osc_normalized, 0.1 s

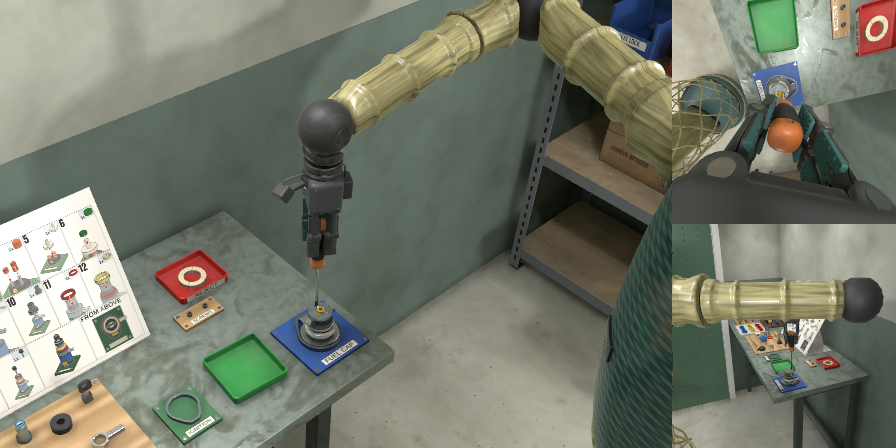R 638 -292 244, 2 0 -100, 42 -91 1, 31. Camera 411 780 1201, 14 -75 -64, -98 -22 4

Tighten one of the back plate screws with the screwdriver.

[0.000, 0.000, 0.000, 0.001, -0.001, -0.012, 0.61]
